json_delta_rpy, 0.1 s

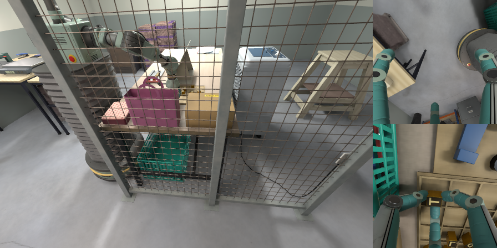R 36 -633 30, 0 0 -100, 94 -35 0, 21, tips 0 -21 146, 17 11 145, -12 7 143. L 468 414 269, 0 0 -100, 0 -100 0, 142, tips 0 82 147, 71 -41 147, -71 -41 147. Base. Camera -905 -906 579, 76 16 -63, 17 -98 -5

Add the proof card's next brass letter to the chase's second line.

{"right": {"grip": 0.04}}
